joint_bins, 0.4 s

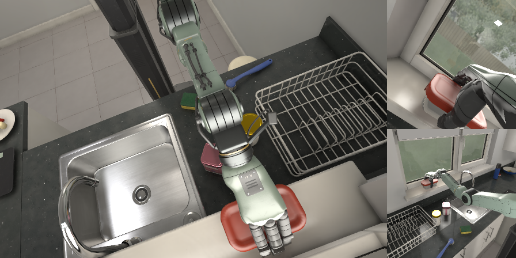R joints 83 60 44 3 -48 -4, 223 -894 279, 6 -33 -94, 16 -93 34, 88, tips 20 3 149, 27 110 150, 5 109 150, -16 111 145. Torso joints 768. Camera 149 -901 813, -8 43 -90, 97 -16 -17

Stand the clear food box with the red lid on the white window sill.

128 129 119 129 135 127 162 128 128 128 128 128 128 128 128 128 128 128 128 128
